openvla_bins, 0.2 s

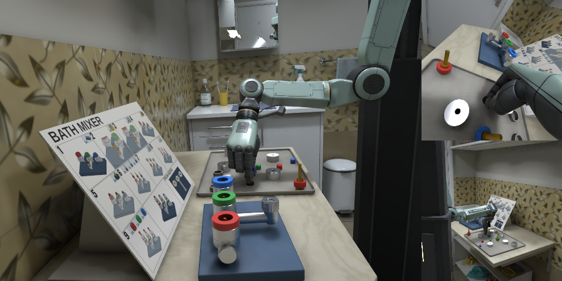R 111 104 858, 7 97 23, -40 24 -89, 0, tips 19 45 148, 22 66 151, 8 52 84, -13 49 74. Base. Camera 337, -7 -97 -23

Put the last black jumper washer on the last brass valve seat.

128 128 128 128 128 128 0 128 128 128 128 127 127 128 128 126 128 129 126 128 128 128
